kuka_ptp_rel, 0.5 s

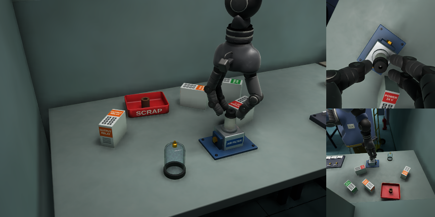R joints 133 13 -116 131 -52 23 -169, 502 46 116, 0 -1 -100, 97 25 0, 29, tips 0 -26 177, 15 25 178, -15 25 178. Torso joints 575. Camera 85 581 482, 70 -53 -48, -61 -79 -1

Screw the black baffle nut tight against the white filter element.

GRIP(15.8)
SET_thumb({thumb_x 0.0, thumb_y 6.7, thumb_z 0.0})
SET_index({index_x 0.0, index_y -7.5, index_z 0.0})
SET_middle({middle_x 0.0, middle_y -7.1, middle_z 0.1})
